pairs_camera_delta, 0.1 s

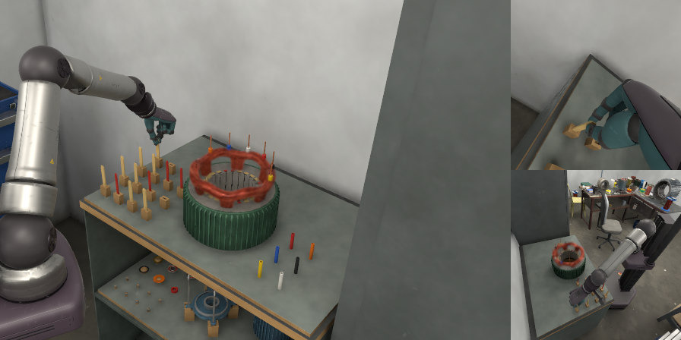R -297 -91 1678, -8 84 54, 59 -39 70, 0, tips 15 40 124, 17 53 126, 6 44 68, -10 40 60, -21 39 54. Base. Camera 951, 7 -84 -54

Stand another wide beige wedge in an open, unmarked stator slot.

position x=+3 y=-23 z=-15 rotation rx=-0.1 ry=+0.6 rz=+0.4 thumb thumb_x=+1 thumb_y=+11 thumb_z=-4 index index_x=+1 index_y=-11 index_z=-4 middle middle_x=+0 middle_y=+0 middle_z=-3 ring ring_x=+0 ring_y=+1 ring_z=-3 little little_x=+0 little_y=+0 little_z=-1
